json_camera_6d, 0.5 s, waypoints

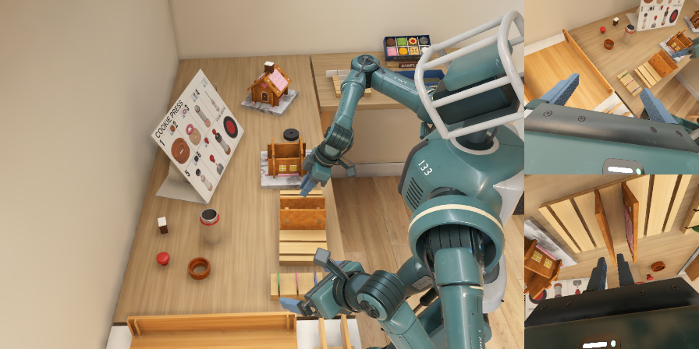R 125 44 1379, -38 69 61, -4 65 -76, 20. L 90 218 921, -48 13 87, 73 -48 48, 110. Base. Camera 1092, -4 -75 -66
{"right": {"position": [0.125, 0.044, 1.379], "rotation": [0.922, 0.315, 0.223, -0.040, 0.651, -0.758], "gripper": 0.020}, "left": {"position": [0.090, 0.218, 0.921], "rotation": [-0.480, -0.866, -0.139, 0.734, -0.483, 0.477], "gripper": 0.110}, "base": [0.000, 0.000, 0.000]}

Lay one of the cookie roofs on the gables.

{"right": {"position": [0.120, 0.082, 1.413], "rotation": [0.918, 0.315, 0.242, -0.027, 0.658, -0.752], "gripper": 0.020}, "left": {"position": [0.090, 0.218, 0.921], "rotation": [-0.479, -0.866, -0.139, 0.734, -0.483, 0.477], "gripper": 0.110}, "base": [0.000, 0.000, 0.000]}
